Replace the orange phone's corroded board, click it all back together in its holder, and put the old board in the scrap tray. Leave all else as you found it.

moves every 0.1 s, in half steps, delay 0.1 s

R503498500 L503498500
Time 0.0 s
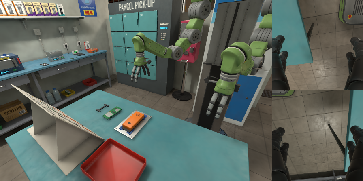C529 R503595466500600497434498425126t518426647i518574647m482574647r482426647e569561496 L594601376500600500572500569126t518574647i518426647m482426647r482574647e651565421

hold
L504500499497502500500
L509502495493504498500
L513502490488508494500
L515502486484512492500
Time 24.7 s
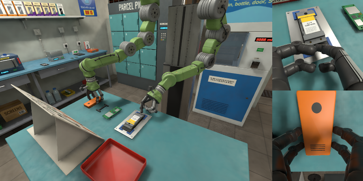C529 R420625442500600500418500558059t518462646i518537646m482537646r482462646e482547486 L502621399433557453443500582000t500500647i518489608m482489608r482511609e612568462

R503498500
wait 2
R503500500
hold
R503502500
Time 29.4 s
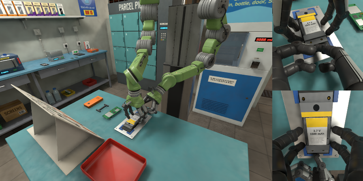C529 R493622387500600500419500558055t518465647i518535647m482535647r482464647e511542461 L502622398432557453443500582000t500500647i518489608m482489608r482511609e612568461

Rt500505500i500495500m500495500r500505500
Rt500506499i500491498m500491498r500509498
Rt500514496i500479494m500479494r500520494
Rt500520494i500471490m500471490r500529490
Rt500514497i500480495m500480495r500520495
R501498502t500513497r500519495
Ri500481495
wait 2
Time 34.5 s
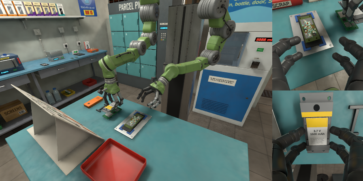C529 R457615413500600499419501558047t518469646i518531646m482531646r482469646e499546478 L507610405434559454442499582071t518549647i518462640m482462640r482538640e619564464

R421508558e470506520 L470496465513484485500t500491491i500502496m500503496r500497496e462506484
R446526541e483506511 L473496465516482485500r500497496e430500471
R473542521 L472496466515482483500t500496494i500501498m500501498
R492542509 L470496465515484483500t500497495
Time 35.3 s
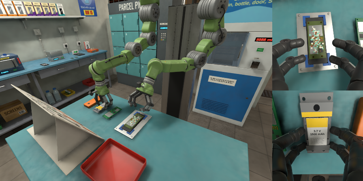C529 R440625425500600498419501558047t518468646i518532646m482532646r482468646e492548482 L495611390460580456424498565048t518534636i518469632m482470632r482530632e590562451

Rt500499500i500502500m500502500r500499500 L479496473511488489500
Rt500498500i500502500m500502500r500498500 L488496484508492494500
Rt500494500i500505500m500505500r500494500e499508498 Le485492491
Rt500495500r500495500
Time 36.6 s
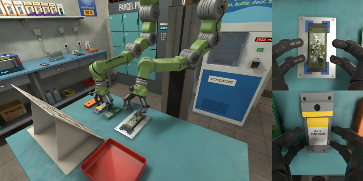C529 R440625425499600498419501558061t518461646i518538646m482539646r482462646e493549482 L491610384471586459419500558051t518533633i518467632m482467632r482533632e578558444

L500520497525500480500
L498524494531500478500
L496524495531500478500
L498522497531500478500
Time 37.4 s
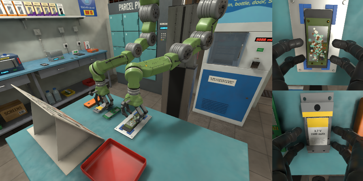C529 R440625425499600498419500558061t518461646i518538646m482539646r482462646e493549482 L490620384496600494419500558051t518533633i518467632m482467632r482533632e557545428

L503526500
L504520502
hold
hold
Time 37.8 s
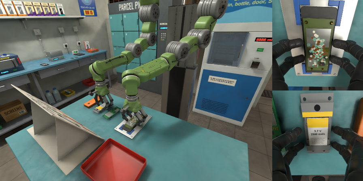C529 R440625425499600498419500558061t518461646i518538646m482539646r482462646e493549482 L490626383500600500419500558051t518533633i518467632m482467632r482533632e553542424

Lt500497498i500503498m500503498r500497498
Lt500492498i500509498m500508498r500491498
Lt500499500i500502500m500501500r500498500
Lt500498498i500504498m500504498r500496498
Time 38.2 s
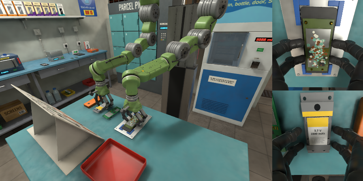C529 R440625425499600498419501558061t518461646i518538646m482539646r482462646e493549482 L490626383500600500419500558044t518530631i518470631m482470631r482530631e553543424

Li500504498m500504498
Lt500494498i500507498m500508498r500493498
Li500508498r500492498
Lm500508498
Lr500492498
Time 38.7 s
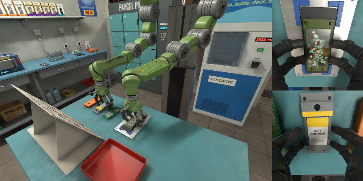C529 R440625425499600498419501558061t518461646i518538646m482539646r482462646e493549482 L490626383500600500419500558043t518530631i518471631m482471630r482529631e553542424

L504498502
L504488502
L506472501
L512452499497500502500
R503494500 L522444496494500505500
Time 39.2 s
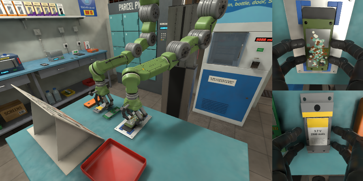C529 R440625425499600498419501558061t518461646i518538646m482539646r482462646e493549482 L490622383499600500419500558043t518530631i518471631m482471631r482529631e554542425

R504470499 L543456487483502511500e562530531
R509446495498500501500t500501500i500498500m500499500r500502500 L563472480475502517500e587556544
R524450482489502511500i500500501r500500501 L574482478473500521500e597558551
R537466469478504517500e547524532 L577484476471500522500e597548554
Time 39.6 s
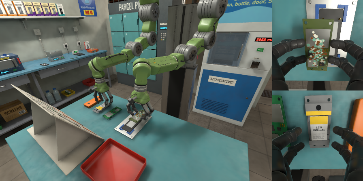C529 R441618424498600496419500558060t518462646i518538646m482539646r482462646e494547483 L499614380490599486419500559043t518529631i518471631m482471631r482529631e567548432

R544478461473504521500 L579484475469502522500
R545484457471504522500 L576484474469502522500
R547488456470504523500i500500499r500500499 L572484475469502522500
R545490457470504523500 L572486475469500522500
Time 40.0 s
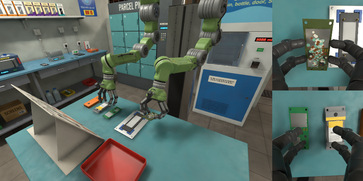C529 R450614415482596478421499561060t518462646i518538647m482538646r482462647e505553490 L515610374474590466420499560043t518529631i518471631m482471631r482529631e588557444

R541490461473504521500 L573486474469500522500
R534490469478502517500 L573486474470500520500
R521494481486502511500 L563488480473500518500
L546490485478500514500
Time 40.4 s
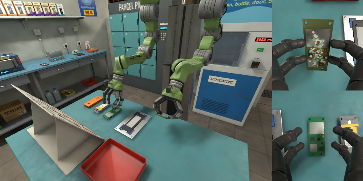C529 R457612407469587462422499563060t518462646i518538646m482538646r482462646e514557497 L529607368461577449420499560042t518529631i518471631m482471631r482529631e603562457

L527494492
L510498497494500502500
hold
hold
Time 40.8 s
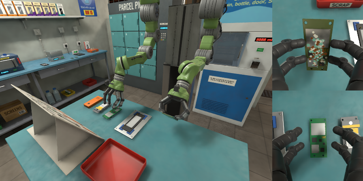C529 R457612406468586461423499563060t518462646i518538646m482538646r482462646e514558498 L534606366457571444421500561043t518529631i518471631m482471631r482529631e608563463

hold
hold
hold
R501498502 L500496503
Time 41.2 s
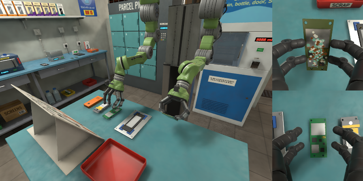C529 R457612406468586461423500563060t518462646i518538646m482538646r482462646e514558498 L534606366457570444421500561043t518529631i518471631m482471631r482529631e608563463

hold
hold
hold
R498506501511500489500
R497516500524500479500
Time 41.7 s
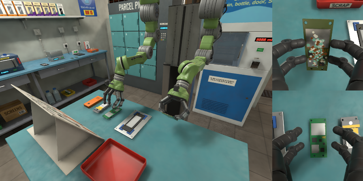C529 R457612406468586461423500563060t518462646i518538646m482538646r482462646e514558498 L534605366457570444421500561043t518529631i518471631m482471631r482529631e608563463

R496518495529500475500
R496520498530500477500
R496518498530500477500
R497520500529500475500
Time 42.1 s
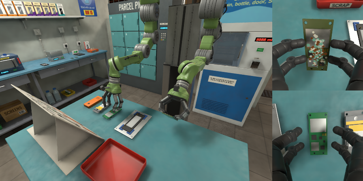C529 R457616406482596479423500563060t518462646i518538646m482538646r482462646e507552486 L534606366457571444421500561043t518529631i518471631m482471631r482529631e608563463

R497520500526500478500 L502498503
R499522498522500483500
R500524500513500490500
R501526502
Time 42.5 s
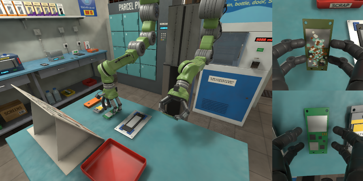C529 R456621406498600498423500563060t518462646i518538646m482538646r482462646e497545472 L534605366457570444421500561043t518529631i518471631m482471631r482529631e608563463

R501518504
hold
R501498502
Rt500503500i500497500m500497500r500503500
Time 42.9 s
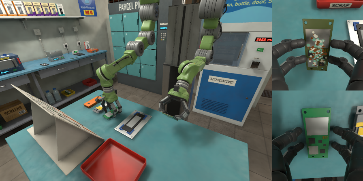C529 R456625406500600500423500563060t518462646i518538646m482538646r482462646e496545470 L534605366457570444421500561043t518529631i518471631m482471631r482529631e608563463

Rt500505500i500495500m500495500r500505500
R501500502t500505500m500495500
Rt500505500i500495500m500495500r500505500
Rt500505500i500495500m500495500r500505500
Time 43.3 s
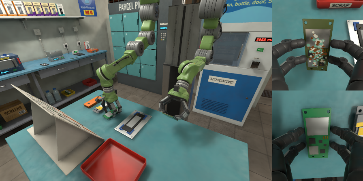C529 R456625406499600500423500563052t518466646i518535646m482534646r482465646e496545470 L534606366457571444421500561043t518529631i518471631m482471631r482529631e608563463

Ri500495500m500496500r500505500
Rr500503500
Rt500507498i500490498m500490498r500509498
Rt500511497i500484496m500483496r500516496
Rt500512497i500483496m500483496r500516496
hold
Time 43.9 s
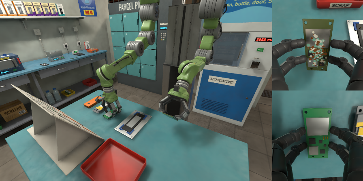C529 R456625406499600500423500563045t518470646i518531646m482531646r482470646e496545470 L534606366457570444421500561043t518529631i518471631m482471631r482529631e608563463

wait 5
R503474500
R511452494
R539456475500498500500
R567476456502496499500
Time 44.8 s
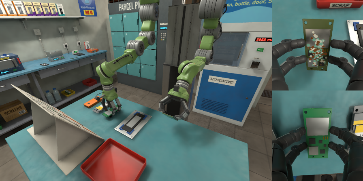C529 R457620405499600499423500563045t518470646i518531646m482530646r482469646e497543471 L534606366457571444421500561043t518529631i518471631m482471631r482529631e608563463

R580490446500494500500
R583498444500494500500e529492465
R583500444500494500500e528494461 Le499504498
R579500445
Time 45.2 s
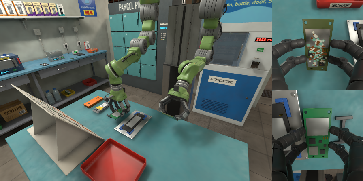C529 R472618395499600500420499560045t518470646i518531646m482530646r482469646e502541465 L534606366457570444421500561043t518529631i518471631m482471631r482529631e608563463

R563498457499496498500
R545498473
R521498489
hold
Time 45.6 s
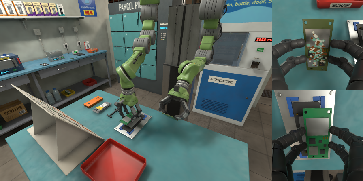C529 R486618385499600500419499558045t518470646i518531646m482530646r482469646e507538457 L534606366457570444421500561043t518529631i518471631m482471631r482529631e608563463

R500498503
hold
hold
R500498503498500501500
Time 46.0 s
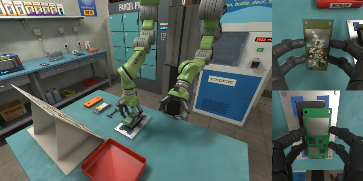C529 R487618384500600500419500558045t518470646i518531646m482530646r482469646e507538457 L534606366457570444421500561043t518529631i518471631m482471631r482529631e608563463

R507502500
R520506497500498500500
R522510496500496500500
R514512499
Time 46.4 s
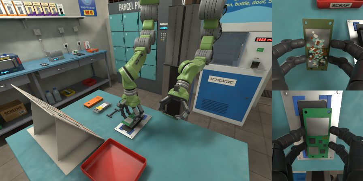C529 R489619384499600500418500558045t518470646i518531646m482530646r482469646e508539457 L534606366457570444421500561043t518529631i518471631m482471631r482529631e608563463

R504514502
R500514503
R500510503
R500504503
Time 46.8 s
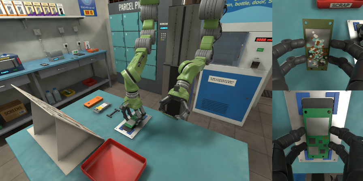C529 R490622383499600500418500557045t518470646i518531646m482530646r482469646e509539456 L534606366457570444421500561043t518529631i518471631m482471631r482529631e608563463

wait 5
R500500503
hold
R500498503
hold
hold
Rt500506499i500492499m500492499r500508499
Rt500500501i500499500m500499500r500501500
Rt500499500i500501500m500501500r500499500
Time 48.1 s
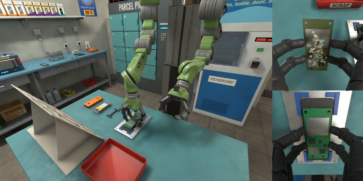C529 R490623383499600500418500557045t518470646i518531646m482531647r482469646e509540456 L534606366457570444421500561043t518529631i518471631m482471631r482529631e608563463

Rt500499500i500501500m500501500r500499500
Rt500498500i500502500m500502500r500498500
Rt500497500i500503500m500503500r500497500
Rt500495500i500505500m500506500r500495500
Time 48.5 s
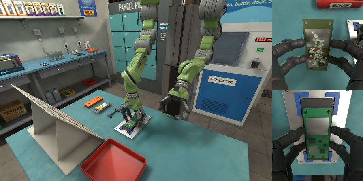C529 R490623383499600500418500557050t518467647i518533647m482533647r482467646e509540456 L534606366457570444421500561043t518529631i518471631m482471631r482529631e608563463

Rm500505500
Rt500497500m500503500
hold
R498484504t500498500i500502500m500501500r500498500
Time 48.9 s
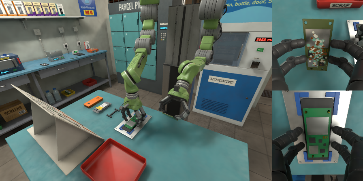C529 R490623383499600500418500557059t518463647i518538647m482538647r482463646e509540456 L534606366457570444421500561043t518529631i518471631m482471631r482529631e608563463

R495454506
R474446522495500504500i500501500
R444464548487500510500
R421484568481502515500e495548592 Le499498498
